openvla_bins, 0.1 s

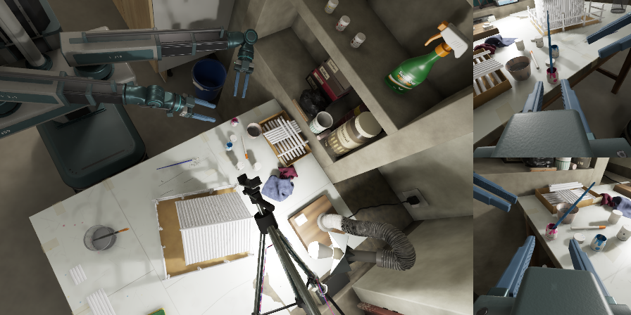R -100 -184 1100, 83 16 54, 2 95 -30, 52. L 12 -274 1155, -17 99 4, -97 -16 -17, 26. Camera 1075, 22 -30 -93

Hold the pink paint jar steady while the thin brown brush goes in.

done
